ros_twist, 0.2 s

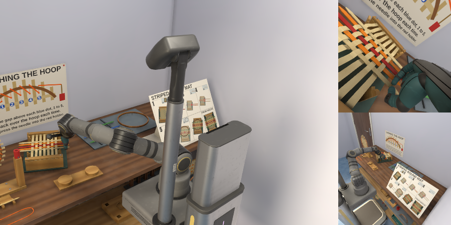R 529 251 59, 0 0 -100, 91 -42 0, 1, tips 15 28 90, 16 45 92, 5 37 55. Base. Camera -763 869 990, 64 -62 -46, -67 -74 8

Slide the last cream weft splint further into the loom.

twist: {linear: {x: -0.004, y: 0.003, z: 0.008}, angular: {x: 0.00, y: 0.00, z: 0.00}}
gripper: {position: 0.002}
thumb: {thumb_x: -0.002, thumb_y: -0.017, thumb_z: 0.003}
index: {index_x: -0.002, index_y: 0.013, index_z: 0.001}
middle: {middle_x: 0.000, middle_y: 0.000, middle_z: 0.000}
cmd_vel: {linear: {x: 0.000, y: 0.000}, angular: {z: 0.00}}
